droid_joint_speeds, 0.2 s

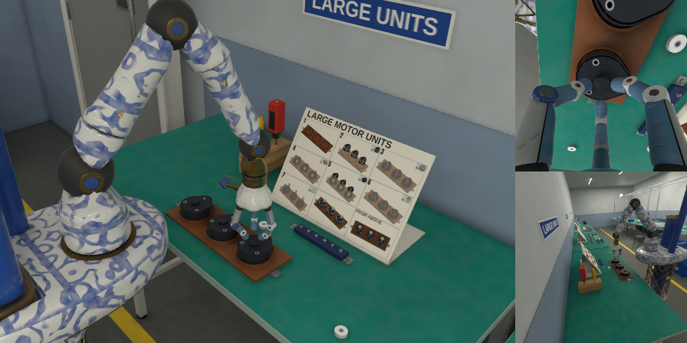R joints 16 30 -6 126 9 24 -13, 400 -132 88, 0 1 -100, 96 -27 0, 29, tips 0 -22 147, 20 12 147, -19 11 146. Torso joints 588. Base. Camera -292 -869 871, 59 62 -51, 73 -69 1

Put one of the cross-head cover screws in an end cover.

[-0.01, -0.06, -0.02, -0.02, -0.02, 0.08, 0.01, 0.78, 0.000, 0.000, 0.000, 0.000, 0.000, 0.000, -0.006, 0.005, 0.000, 0.000, 0.000, 0.000, 0.00]
